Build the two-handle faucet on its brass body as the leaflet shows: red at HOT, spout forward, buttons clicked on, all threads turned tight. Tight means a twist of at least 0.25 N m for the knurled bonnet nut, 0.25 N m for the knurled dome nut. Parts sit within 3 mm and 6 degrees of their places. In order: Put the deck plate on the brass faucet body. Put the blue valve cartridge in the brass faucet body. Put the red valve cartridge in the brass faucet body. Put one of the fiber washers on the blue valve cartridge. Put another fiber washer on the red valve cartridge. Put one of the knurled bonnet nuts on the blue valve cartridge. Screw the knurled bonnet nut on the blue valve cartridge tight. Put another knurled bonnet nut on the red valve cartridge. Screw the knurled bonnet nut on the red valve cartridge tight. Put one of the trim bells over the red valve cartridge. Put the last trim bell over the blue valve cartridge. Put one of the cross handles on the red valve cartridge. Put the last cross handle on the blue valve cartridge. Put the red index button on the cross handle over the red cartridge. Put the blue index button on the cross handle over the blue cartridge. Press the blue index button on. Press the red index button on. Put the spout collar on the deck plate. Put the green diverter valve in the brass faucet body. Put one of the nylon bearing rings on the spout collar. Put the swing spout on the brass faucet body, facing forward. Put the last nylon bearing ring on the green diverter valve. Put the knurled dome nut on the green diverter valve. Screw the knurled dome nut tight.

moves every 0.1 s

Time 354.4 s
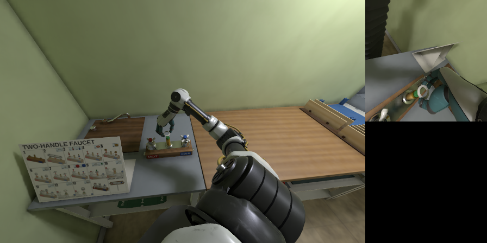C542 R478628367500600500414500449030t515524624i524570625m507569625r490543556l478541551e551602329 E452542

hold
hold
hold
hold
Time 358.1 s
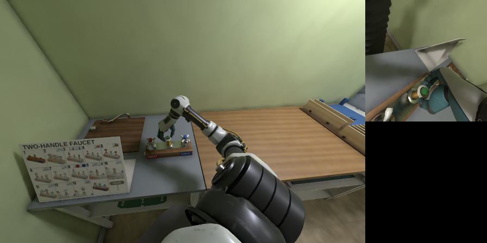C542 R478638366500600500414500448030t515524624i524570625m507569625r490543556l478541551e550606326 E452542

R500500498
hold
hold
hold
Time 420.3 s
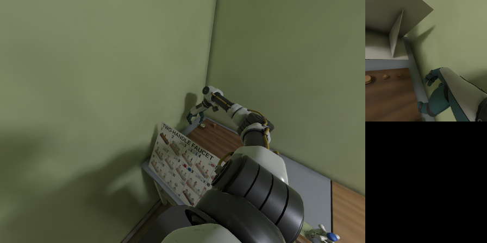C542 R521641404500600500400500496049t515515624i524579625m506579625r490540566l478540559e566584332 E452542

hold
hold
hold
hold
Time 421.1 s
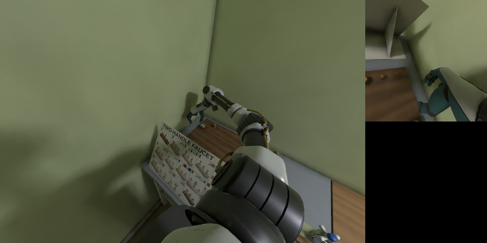C542 R522640406500600500400500503049t515515624i524579625m506579625r490540566l478540559e567583331 E452542

R512500519500522500500
R514503520500526500500
R515506519501528500500
R514508516501529500500
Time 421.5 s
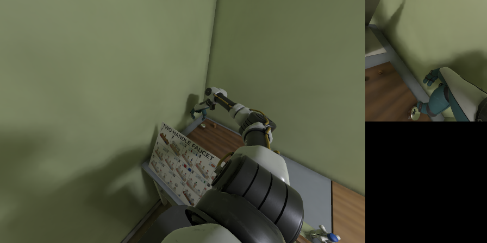C542 R528642415500600499408500540049t515515624i524579625m506579625r490540566l478540559e569582330 E452542

R513508512501529500500
R512509509501528500500
R513510506500528499500
R511512502500529500500
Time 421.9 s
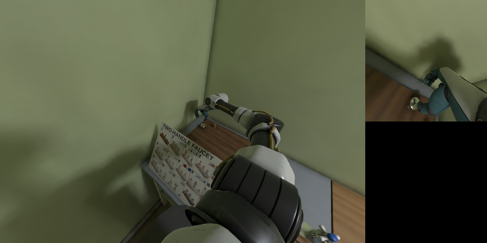C542 R534647420500600500433500575049t515515624i524579625m506579625r490540566l478540559e574581327 E452542

R510513499501529500500
R509514496501526500500
R507514495500523500500
R505513495500517500500
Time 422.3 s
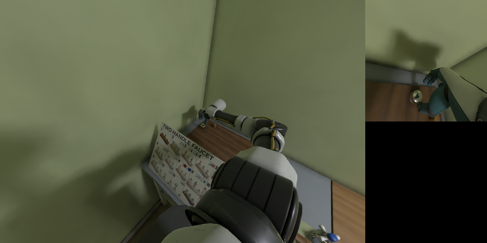C542 R539654420500600500467500595049t515515624i524579625m506579625r490540566l478540559e576585323 E452542

R503512496500511500500
R501506497
hold
hold
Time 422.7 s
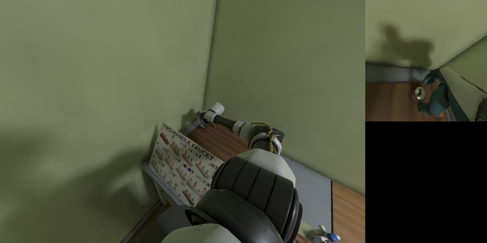C542 R540657419500600500477500597049t515515624i524579625m506579625r490540566l478540559e575589322 E452542

hold
hold
R499506499
R499513500
R498517499
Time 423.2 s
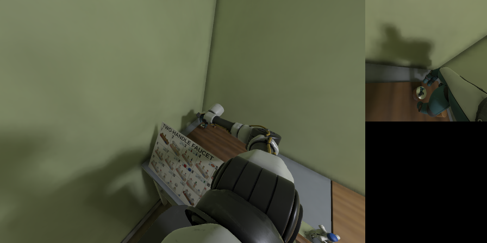C542 R540660419500600500477500597049t515515624i524579625m506579625r490540566l478540559e573594321 E452542

R498516499
R499513499
R500508499t500506500i500494500m500494500
R500503499i500490500m500490500
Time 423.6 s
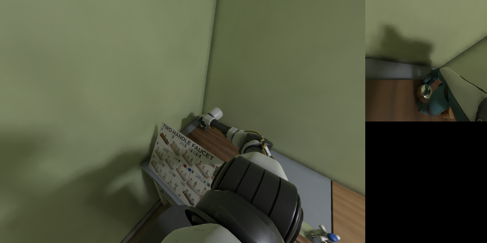C542 R539667419500600500476500597047t515516624i524578625m506578625r490540566l478540559e569600320 E452542

Ri500495500m500495500
Rt500504500i500496500m500495500
Rt500503500i500498500m500498500
Rt500504500
Rt500502500i499500500
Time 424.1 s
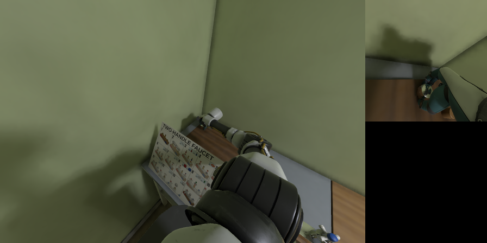C542 R539667419500600500476500597033t515522624i524570625m506570625r490540566l478540559e569600320 E452542

Rt501506499i499498500m500497499r500500498l500500499
Rt501508498i499496499m500496498r500500497l501500497
hold
R499497498t500509498i500494499m500495499r500500497
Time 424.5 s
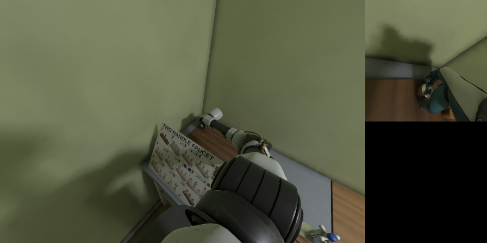C542 R539667419500600500477500597031t515523624i523570625m506569624r490540563l479540557e569600320 E452542

R497490497500498500500r500500497l501500498
R494481496500494500500m500495499l500500498
R487477493501486500500t501510498r500500497l500500498
R481477490500478500500l500500498
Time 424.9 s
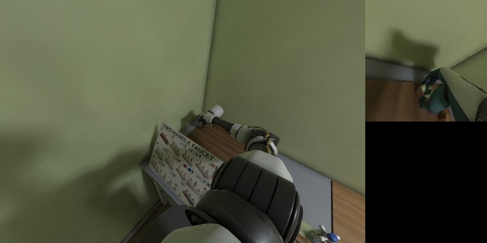C542 R536661418500600501466499594031t515523624i524569625m506569625r490540560l479540555e573594321 E452542

R478479488500473500500r500501497l500501498
R477480487500470500500l500501498
R480482485500469500500
R483483485500469500500t501509499i499496499r500501499l500501498
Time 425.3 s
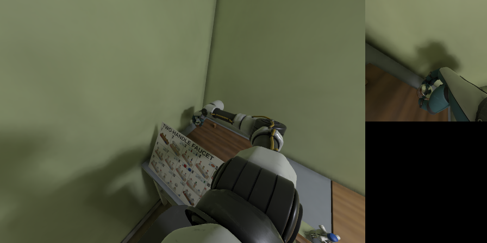C542 R527653412500600501426500567031t515523624i524569625m506569625r490541557l478541552e576584325 E452542

R486484485500469500500
R488484484499469500500
R490485483499469500500t501508498m500496499r499501499
R493486483500469500500t500507498i500497499
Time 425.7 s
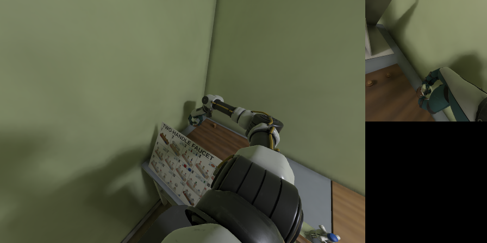C542 R522647406500600500403500526031t515523624i524569625m506569625r490542556l478541551e573581328 E452542

R496488482500469500500t500505499m500497500l500500501
R498489482499469500500m500497499r500501501
R501492482499471500500t501508499i499496500m500496499
R503495483500474500500r500501500
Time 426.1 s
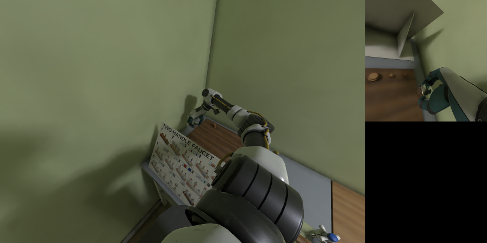C542 R522644399500600500402500482031t515523624i524569625m506569625r490543557l478541552e568584330 E452542

R503499487500481500500t501509499m500496499
R502501491500487500500t500508499r500500499
R501501495499494499500t500506499i500497499m500497499
Rt500504499i500498499r500499501l501500501
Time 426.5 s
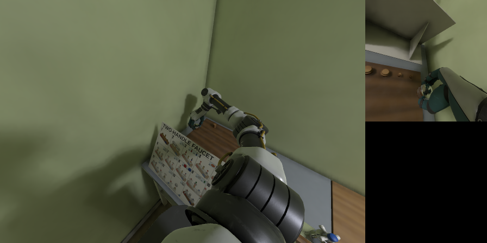C542 R523645396500600500406500466031t515523625i524569625m506569625r490543557l478541552e564587331 E452542

Rt500503499m500498499r500499502l501499502
R500498498i500499500r500499503l501499503
Rt500505499i500498500r500499503
Rt500508499i500497500m500497500r500500501 B496501495
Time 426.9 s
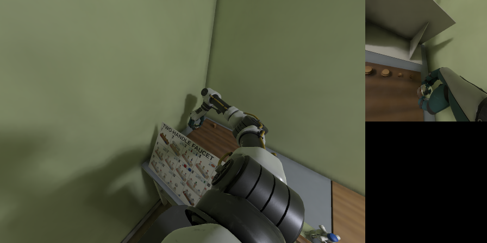C542 R523645396500600500406500466032t515522624i524569625m506569625r490541560l479540554e564587331 E452542

Rt500509499i499496499m500496499r500500499l500500499 B490502485
Rm500495499r500501497l500501498 B482504474
Rt501506499m500496499 B475506465
Rt501504499i500498500r500500499 B468508456
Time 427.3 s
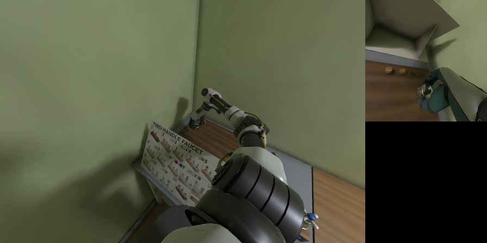C543 R523645395500600499406500466031t515523625i524569625m506569626r490542558l478541553e563587332 E452542

R502496495501500501500t501503499m500497499r500499501l501499501 B462509448
Rm500498500r500499503l501499502 B457511439
Rt500503500i500499500r500499503l500499503 B453513433
Rr500500503 B449514428
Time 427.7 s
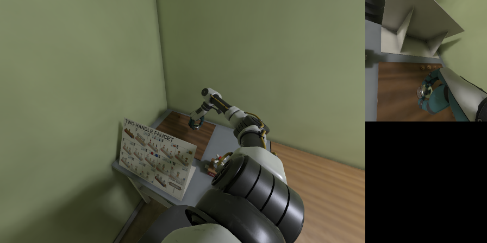C543 R523645395500600500406500466032t515522624i524569626m506569626r490541561l478540555e560587334 E452542

Rm500498499 B448514426
Rl501500501 B446515422
Rt500502499r500499501l501500501 B446516422
Rm500499499r500499502l501500501 B446515423
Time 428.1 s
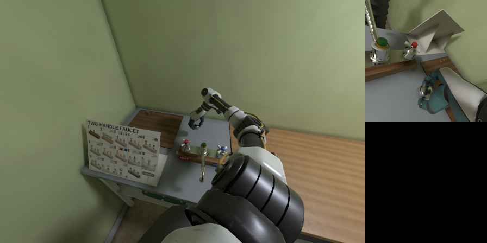C542 R522645396499600500406499466032t515522625i524569626m506569626r490541562l479540556e559587335 E452542

Rl500500501 B447515425
Rt500503500 B449514427
Rt500507499i499497499m500497499 B453513433
R498499499500500499500t500509499m500496499r500501498l500500498 B457511439
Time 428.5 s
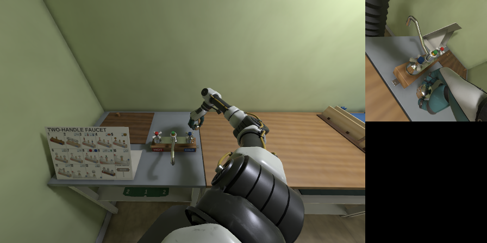C542 R522645396499600500406500466032t515522624i524569625m506569625r490540564l479540557e560587335 E452542

Rt500508499r500500497 B462510446
Rt501506499r500500497 B468508454
Rr500500497l500501498 B474506463
Rt501504499m500497499r500501498 B482504474
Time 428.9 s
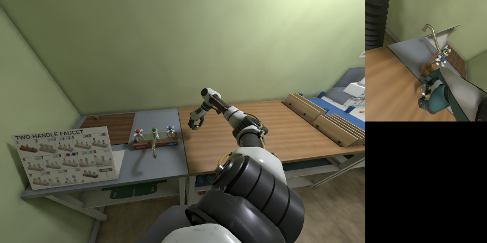C542 R522645396500600500406500466031t515523624i524569625m506569625r490541560l478540555e563587332 E452542

Ri500498500m500498500r500501500l501500500 B490503485
Rt500504500
Rt500505499
hold
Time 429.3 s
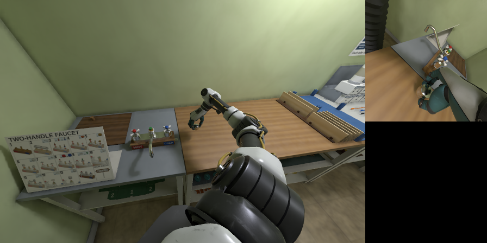C542 R522645396500600500406500466032t515522624i524569626m507569626r490541560l479540555e564588331 E452542

Rt500504499
Rt499503499i500499499r500500501l500500501
Rt500502500r500499502
Rl500499502
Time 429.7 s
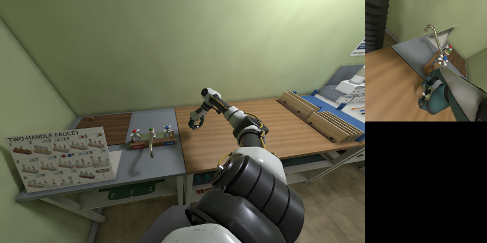C542 R523645396500600500406500466032t515522624i524569625m507569626r491541562l479540556e564587331 E452542

Rt500506500i499498500m500497499
Rt500508499i499497500m500496499r499501499l500500499
Rr499501498
R498496498t500505499
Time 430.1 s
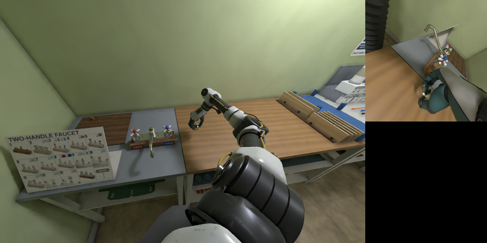C542 R523645396500600500406500466031t515523625i524569625m507569626r490541561l478540555e564587331 E452542

R495489497t500504499i500498500m500497499
R489481496500499500500t500503499
R475476494500497500500m500498499r500500501l501500501
R460475493500496500500i500499499r500499502
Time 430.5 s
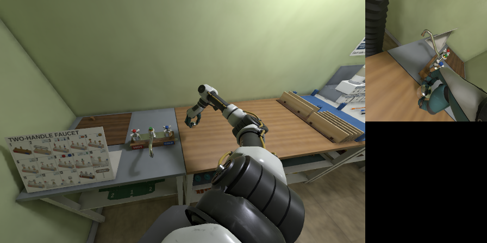C542 R515637395500600500407500463032t515522624i524569626m507568626r490541561l479540555e563586332 E452542

R451478491500495500500t501503500l501500502
R446482491500495500500r500500502
R445485491500495500500t501505499
R445488490500495500500t500507499i499498500m500497499r500500499l500500499
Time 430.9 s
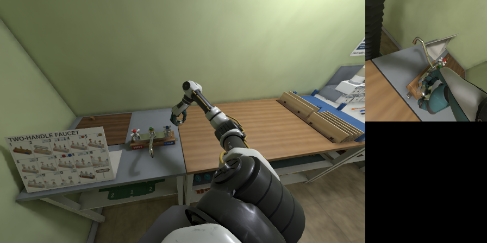C542 R492631391500600500410500456032t515522624i524569625m507569625r490541563l479540557e548595334 E452542

R445490490500495500500r500500498
R443491490500494500500l500500498
R445493490501494500500r500501498
R445496490501495500500t500505499
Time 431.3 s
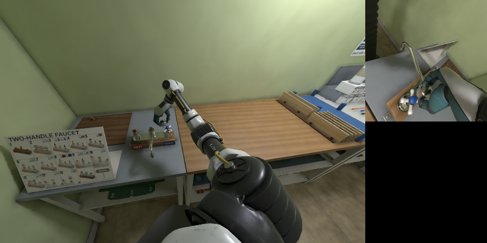C542 R470628388500600500414500449031t515523625i524569625m507569625r490541561l479540555e523600335 E452542

R450499491500496500500t500504499m500498499
R457501492500496500500t500503500i500498500r500500501l500500501
R471504494501497500500i500499500
R484506496501498501500t500504500i500498500
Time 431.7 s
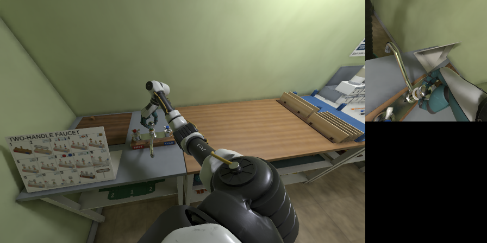C542 R451630385501600500417500444032t515522625i524569626m507569625r490541561l478540556e504598333 E452542

R495504497t500504499
Rt500503499i500499500r500499501
Rl501500501
Rr500499502
